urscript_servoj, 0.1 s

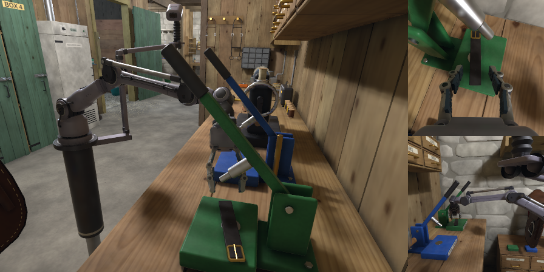R joints -32 62 97 -36 72 68, 693 278 108, 56 -31 -77, -50 -87 -1, 57. Camera 1074 -31 409, -80 50 -34, 52 85 3
servoj([-0.5601, 1.0853, 1.6963, -0.6321, 1.2573, 1.1903])
rq_move(117)

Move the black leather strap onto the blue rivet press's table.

servoj([-0.5568, 1.1080, 1.7019, -0.6252, 1.2606, 1.1776])
